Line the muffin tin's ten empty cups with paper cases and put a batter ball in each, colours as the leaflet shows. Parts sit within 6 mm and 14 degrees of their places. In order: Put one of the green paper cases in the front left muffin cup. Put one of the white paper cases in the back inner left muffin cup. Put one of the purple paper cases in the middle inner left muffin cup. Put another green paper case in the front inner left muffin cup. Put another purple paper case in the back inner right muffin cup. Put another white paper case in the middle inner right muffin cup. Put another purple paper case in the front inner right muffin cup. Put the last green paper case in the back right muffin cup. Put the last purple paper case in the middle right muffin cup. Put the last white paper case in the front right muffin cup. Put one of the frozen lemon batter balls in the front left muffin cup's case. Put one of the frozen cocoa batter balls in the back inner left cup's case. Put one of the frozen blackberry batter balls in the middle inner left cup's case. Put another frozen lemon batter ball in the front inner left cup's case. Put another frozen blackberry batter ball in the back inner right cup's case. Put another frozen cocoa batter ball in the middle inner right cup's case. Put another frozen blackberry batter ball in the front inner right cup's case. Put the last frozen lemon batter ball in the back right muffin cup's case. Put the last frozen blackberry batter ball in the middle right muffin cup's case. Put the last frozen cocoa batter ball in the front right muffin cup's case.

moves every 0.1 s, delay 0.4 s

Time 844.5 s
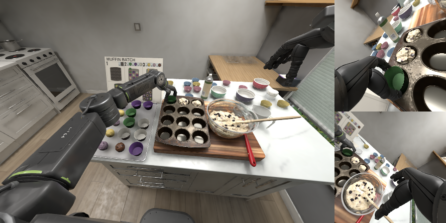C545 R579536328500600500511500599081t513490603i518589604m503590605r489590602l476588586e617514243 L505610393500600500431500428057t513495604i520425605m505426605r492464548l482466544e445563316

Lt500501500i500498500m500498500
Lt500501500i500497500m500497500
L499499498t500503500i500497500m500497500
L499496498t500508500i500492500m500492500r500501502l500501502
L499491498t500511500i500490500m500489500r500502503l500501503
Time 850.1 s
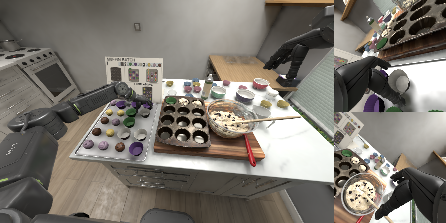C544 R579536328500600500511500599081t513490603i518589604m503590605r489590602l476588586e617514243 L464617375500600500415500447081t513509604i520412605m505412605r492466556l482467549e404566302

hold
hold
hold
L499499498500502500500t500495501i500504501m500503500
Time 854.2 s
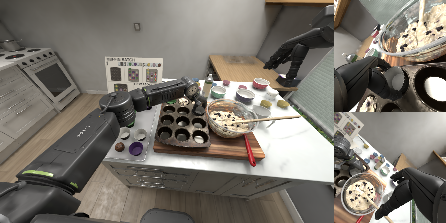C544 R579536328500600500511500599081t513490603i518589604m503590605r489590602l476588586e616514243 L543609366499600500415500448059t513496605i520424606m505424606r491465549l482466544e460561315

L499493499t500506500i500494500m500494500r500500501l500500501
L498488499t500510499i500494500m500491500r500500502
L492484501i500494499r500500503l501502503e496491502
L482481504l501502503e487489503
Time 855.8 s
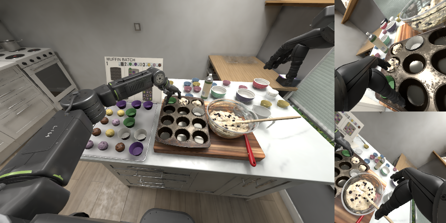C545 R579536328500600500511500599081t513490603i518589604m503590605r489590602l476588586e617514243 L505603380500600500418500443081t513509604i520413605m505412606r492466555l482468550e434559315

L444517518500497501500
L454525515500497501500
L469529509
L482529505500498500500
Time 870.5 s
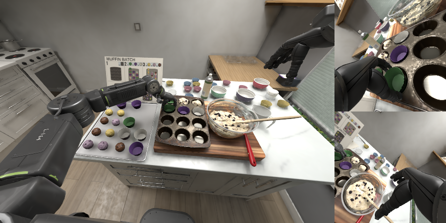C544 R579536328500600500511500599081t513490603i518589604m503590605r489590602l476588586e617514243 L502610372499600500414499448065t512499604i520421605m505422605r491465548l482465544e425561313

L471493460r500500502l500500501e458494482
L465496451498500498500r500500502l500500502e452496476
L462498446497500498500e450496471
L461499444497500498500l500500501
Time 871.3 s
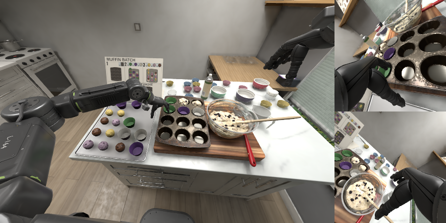C544 R579536328500600500511500599081t513490603i518589604m503590605r489590602l476588586e617514243 L488605353502600499415501448081t512509603i520413605m505412605r491466555l482467550e406558304

L462506445
L466513450497500499500
L471520457497500499500
L480525470497501499500
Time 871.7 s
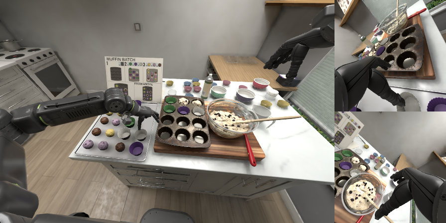C544 R579536328500600500511500599081t513490603i518589604m503590605r489590602l476588586e617514244 L475605334503600496415501447081t512509603i520413605m505412605r491466555l482467550e390557290

L488526481
L494521491
L498513496499500500500
L499507498
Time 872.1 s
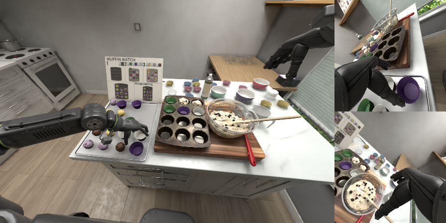C544 R579536328500600500511500599081t513490603i518589604m503590605r489590602l476588586e617514244 L464609318505600494415501447081t512509603i520413605m505412605r491466555l482467550e379558274

hold
hold
hold
hold
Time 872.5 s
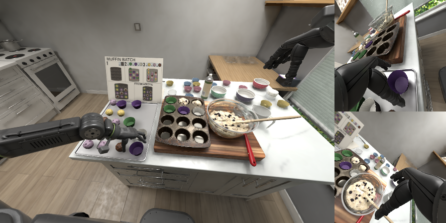C544 R579536328500600500511500599081t513490603i518589604m503590605r489590602l476588586e617514244 L462616314505600492415500448081t512509603i520413605m505412605r491466555l482467550e377559269

hold
hold
L501499499
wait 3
L501507500
L502513500
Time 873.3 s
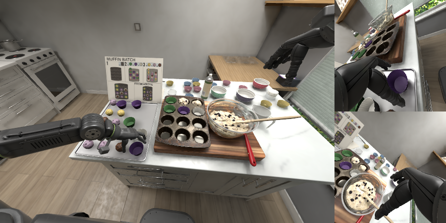C544 R579536328500600500511500599081t513490603i518589604m503590605r489590602l476588586e617514244 L462617314505599492415500448081t512509603i520413605m505412605r491466555l482467550e377559269

L501514500
L501510499
L500505499
hold
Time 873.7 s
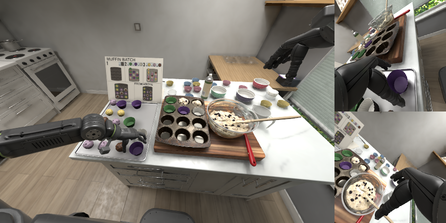C544 R579536328500600500511500599081t513490603i518589604m503590605r489590602l476588586e617514244 L462618315505600492415500448081t512509603i520413605m505412605r491466555l482467550e377559270

hold
hold
L500500499500498500500t500493501i499503500m500502500
L500499499501497500500t500487501i499508500m500508500
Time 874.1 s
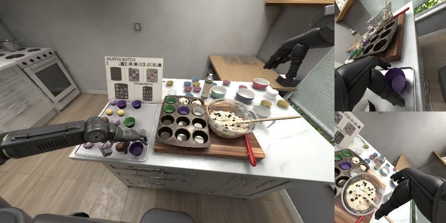C544 R579536328500600500511500599081t513490603i518589604m503590605r489590602l476588586e617514244 L463621315505599492415500448081t512509603i520413605m505412605r491466555l482467550e377561271

Lt500485501i500512500m500512500
Lt500494500i500511500m500512500
L500497499t500498500i500501500m500505500
L500493499i500498500m500505500
L500484499500499500500t501491500i500502500m501500500
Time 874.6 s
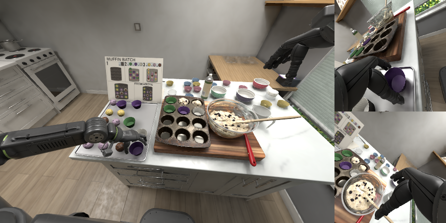C544 R579536328500600500511500599081t513490603i518589604m503590605r489590602l476588586e617514244 L463621315505600492416500446074t512503604i520417605m505415605r491466555l482467550e377561270

L501475499500498500500t501488500i500506500m500502499r500500498l500500498e499491499
L505463501500495500500t500489500i500505500e500488502
L512455503500492500500t500491500m500504499r500500498l500500498e503489509
L526457509500490500500m500504500r500500498l500500498e514492528
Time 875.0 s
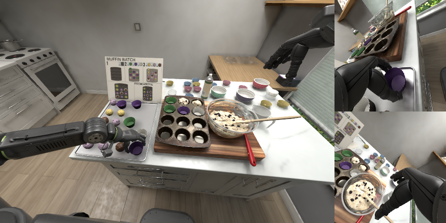C544 R579536328500600500511500599081t513490603i518589604m503590605r489590602l476588586e617514244 L463621315506600492416501446062t512498604i520423605m505425605r491466555l482467550e377560270

L542465515500489500500i499505500r500500498e525494547
L554478521500488500500r500500498l501500498
L561488523500487500500
L564495524500486499500r500500498l500499498
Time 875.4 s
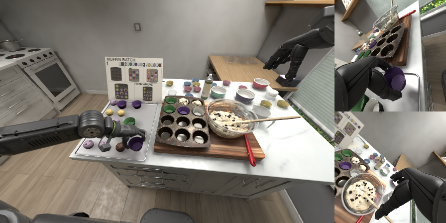C544 R579536328500600500511500599081t513490603i518589604m503590605r489590602l476588586e617514244 L464610315506600493419501441059t512495604i520423605m505424605r491466553l482467548e377557270

L565498523501486499500
L564499523501487499500
L564500523501487499500r500499499e566503542
L564500524501487500500
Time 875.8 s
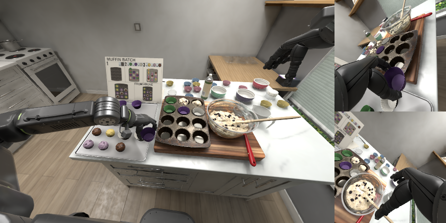C544 R579536328500600500511500599081t513490603i518589604m503590605r489590602l476588586e617514244 L480601322506600493428499431058t512495604i520424605m505425605r492466551l482467546e388556288

L564500524501487500500
L564501524501487500500e573490524
L563502523501487499500e570489517
L559505522502487499500e568493511
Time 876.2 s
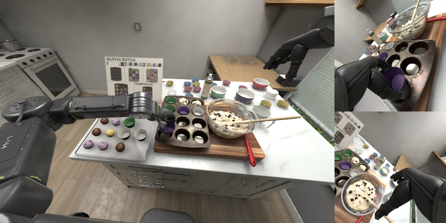C544 R579536328500600500511500599081t513490603i518589604m503590605r489590602l476588586e617514244 L502600330508599493440499420058t512495604i520424605m505425605r492466549l482466544e409558306

Re500499501 L551509520502489499500
L538516514501492499500
L524519509501494499500
L511519504
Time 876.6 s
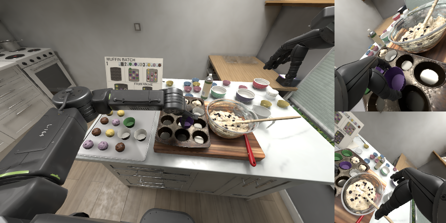C544 R579536328500600500511500599081t513490603i518589604m503590605r489590602l476588586e616514243 L524600339508600494453499412058t512495604i520424605m505425605r492465549l482466544e434555315

L503514502
hold
hold
hold
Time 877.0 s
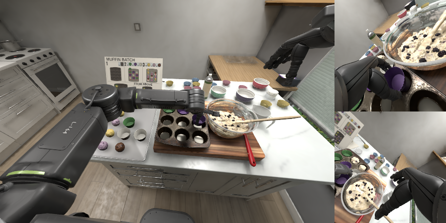C544 R579536328500600500511500599081t513490603i518589604m503590605r489590602l476588586e616514244 L539605345509600496463499407058t512495604i520424605m505425605r492465549l482466544e450556316

hold
hold
hold
hold
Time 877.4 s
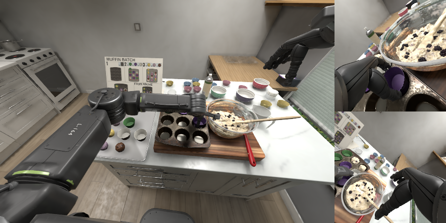C544 R579536328500600500511500599081t513490603i518589604m503590605r489590602l476588586e616514243 L541608346509600497464500407058t512495604i520424605m505425605r492465549l482466544e452558316

L498499499t499492500i501504501r500499499l500500499
hold
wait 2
L498503498t501496500i500502500m500502500
L498507498t501500500i499500500m500501500
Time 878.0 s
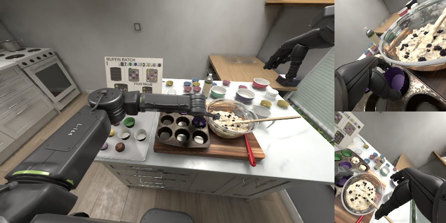C544 R579536328500600500511500599081t513490603i518589604m503590605r489590602l476588586e616514244 L541609346509600497464500407059t512495604i520423605m505425605r492464548l482466544e452558316

L498507498t500501500i500499500m500499500
Lt500501500i500498500m500498500
Lt500502500i500497500m500497500
L499498499t500503500i500497500m500497500
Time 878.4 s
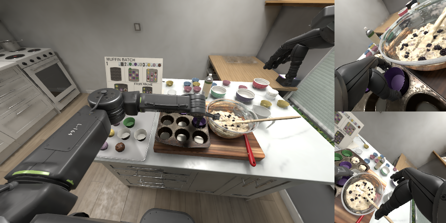C544 R579536328500600500511500599081t513490603i518589604m503590605r489590602l476588586e616514244 L540609346509600497464500407059t511495604i521423605m505424605r492464548l482466544e452559316

L499494499t500509500i500493500m500492500r500500501l500501502
L497489499t501511499i500492499m500491500r500500503l501502503
L490486497i499495499r500502505l501501504
L480486496500501501500t501504500r500501503
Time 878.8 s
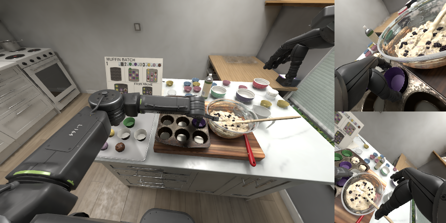C544 R579536328500600500511500599081t513490603i518589604m503590605r489590602l476588586e616514244 L540611345509600497464500407064t512498604i521420605m505422605r492464548l482466544e452560316

L466489494500503501500l500500502
L454493493501504502500r500500502
L444496491501505502500l500500502
L439497490501506502500
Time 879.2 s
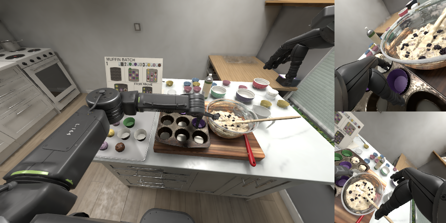C544 R579536328500600500511500599081t513490603i518589604m503590605r489590602l476588586e616514243 L539607345509600497464500407081t512508603i520413605m506413605r492465552l482467547e451558316

L437498490500507502500r500500501e440494486
L436499490500507502500r500500501
L436500490500506503500
L436500489500506503500r500501501
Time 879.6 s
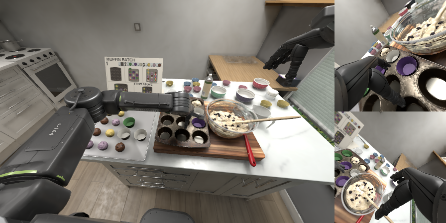C544 R579536328500600500511500599081t513490603i518589604m503590605r489590602l476588586e616514243 L523605343507600498460501408081t513509604i520412605m506413605r492466554l482467549e437557316

L436500489501506503500e442496466
L436500489501506503500e445496462
L436503489500506503500e448496458
L438508489500506502500e453500455
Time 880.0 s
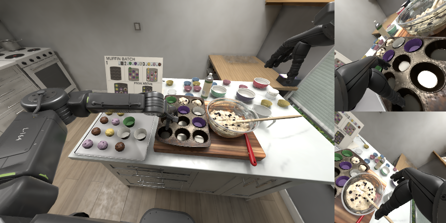C544 R579535328500600500511500599081t513490603i518589604m503590605r489590602l476588586e616513244 L502604340505600498453501412081t513509604i520412604m505413605r492466555l482467550e416554310

L444514491500506502500e460501457
L452520492500506502500
L467525494500504502500
L480525496
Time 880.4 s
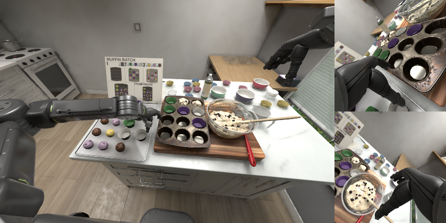C544 R579536328500600500511500599081t513490603i518589604m503590605r489590602l476588586e617514244 L480605336502600500447501415081t513509604i520412604m505413605r492466556l482467550e396555297

L491520498500501501500
L497513499
L499506499
hold
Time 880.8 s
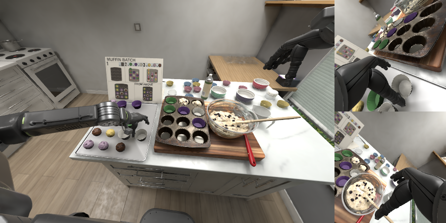C544 R579536328500600500511500599081t513490603i518589604m503590605r489590602l476588586e617514244 L465613334500600500442500419081t513509604i520412604m505413605r492466556l482467550e385556284

hold
hold
hold
hold
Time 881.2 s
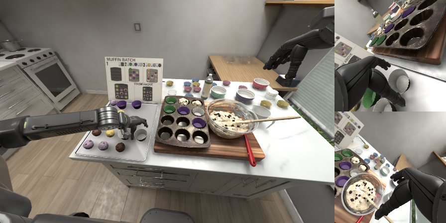C544 R579536328500600500511500599081t513490603i518589604m503590605r489590602l476588586e617514244 L464617334500600500441500419081t513509604i520412604m505413605r492466556l482467550e384558282

L501499499
hold
L501499499
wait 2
L501507499
L502514499
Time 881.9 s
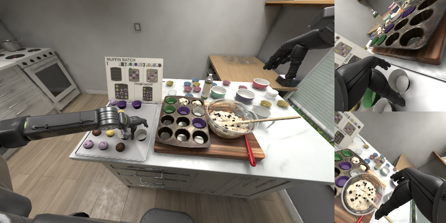C544 R579536328500600500511500599081t513490603i518589604m503590605r489590602l476588586e617514244 L464617334500600500441499419081t513509604i520412604m505413605r492466556l482467550e384558283

L501515499
L501511499
L500505499
hold
hold
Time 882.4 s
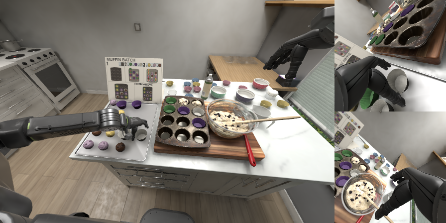C544 R579536328500600500511500599081t513490603i518589604m503590605r489590602l476588586e617514244 L464620334500600500441499419081t513509604i520412605m505413605r492466556l482467550e384559283

hold
L499499498500502500500t500492501i500508501m500506500
L499499498501503500500t500486501i500514501m500512500
Lt500486500i500513500m500512500
Lt500499500i501500500m500501500
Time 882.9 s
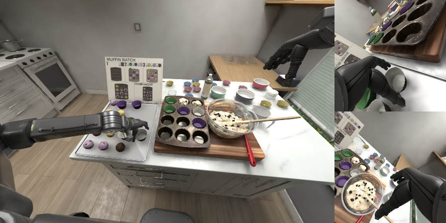C544 R579536328500600500511500599081t513490603i518589604m503590605r489590602l476588586e617514244 L465622334500600500441500419081t513509604i520412604m505413605r492466556l482467550e385560284

L500497499t500496500i500501500m500501500r500500499l500500499
L500493499t500494501i500503501m500502500r500500497l501500498
L500485499t500491500i499506500m500506500
L502476500l501500498
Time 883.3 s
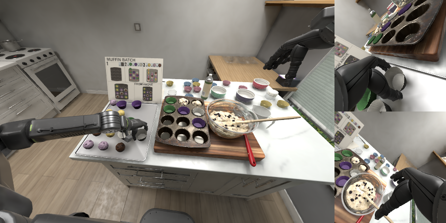C544 R579536328500600500511500599081t513490603i518589604m503590605r489590602l476588586e617514244 L464622334500600500439500421061t513497604i520424605m505424605r492466556l482467550e384560283

L507466501500501500500i500505500r500500498l500500498
L515459503500502500500m500503500r500500498l500500498
L529459506500503500500r500500498l500500498e517483524
Re499499501 L542464510500503500500r500500498e528483535
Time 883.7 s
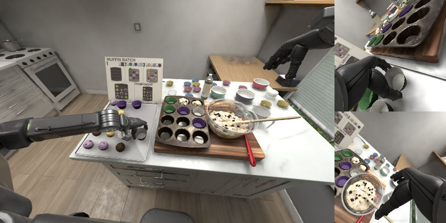C544 R579536328500600500511500599081t513490603i518589604m503590605r489590602l476588586e617514244 L464619334500600500439500421059t513496605i520424606m505424605r492467553l483467548e384559283

L553474513500503500500
L558484515500503500500
L561492515500503500500
L562497514500503499500
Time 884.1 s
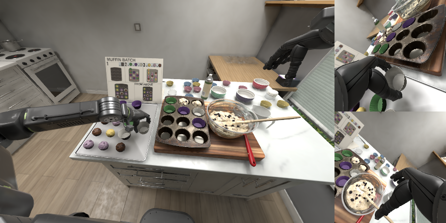C544 R579536328500600500511500599081t513490603i518589604m503590605r489590602l476588586e617514244 L471606336500600500437500422059t513496605i520425605m505425605r492467551l482467545e386555286

L562500514501503499500e556499534
L561503514501503499500
L557507513
L550511512501502499500
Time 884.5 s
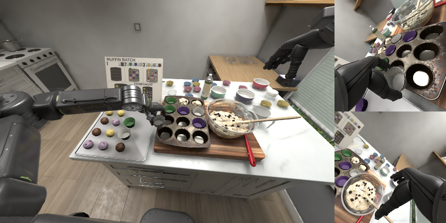C544 R579536328500600500511500599081t513490603i518589604m503590605r489590602l476588586e617514243 L490601341499600500434499425059t513496605i520425605m505425605r492467550l482467545e400551301

L537516509
L524518506
L512517502501501499500
L504512501
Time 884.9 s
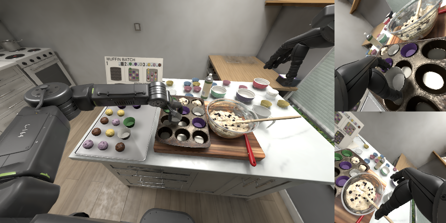C544 R579536328500600500511500599081t513490603i518589604m503590605r489590602l476588586e616514243 L511601346499600499432499427059t513496605i520425605m505425605r492467550l482467545e419551311

hold
hold
hold
L499500499
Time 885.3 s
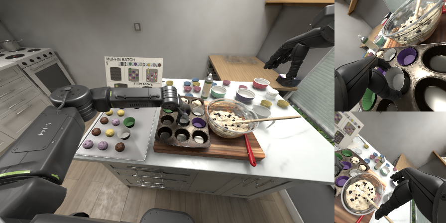C544 R579536328500600500511500599081t513490603i518589604m503590605r489590602l476588586e616514243 L519606348500600500431500428059t513496605i520425605m505425605r492467550l482467545e429555314

hold
hold
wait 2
L498499499t501493500i499504500r500499499l500499499
hold
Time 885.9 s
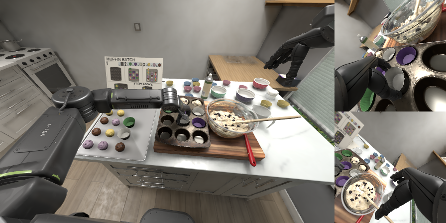C544 R579536328500600500511500599081t513490603i518589604m503590605r489590602l476588586e616514243 L520608348500600500431500428059t513496605i520425605m505425605r492467550l482467545e430556315

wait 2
L498503499t501495500i500503500r500499499l500499500
L498506499t500498500i500501500m500501500r500499500l500499500
L498507499t500501500i500499500m500499500r500501500l500501500
L499504499t500501500i500499500m500498500r500501500l500501500
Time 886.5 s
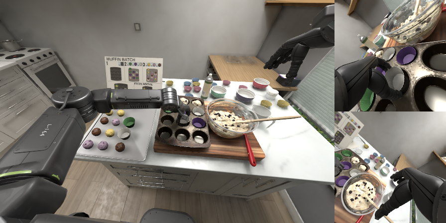C544 R579536328500600500511500599081t513490603i518589604m503590605r489590602l476588586e616514243 L520608348500600500431500428059t513496605i520425605m505425605r492466549l482466544e430556314

Lt500502500i500498500m500498500
L499498498t500502500i500497500m500497500
L499493498t500506500i500495500m500494500r500500501l500500501
L498488500t500510499i500493500m500490500r500500502l500500502
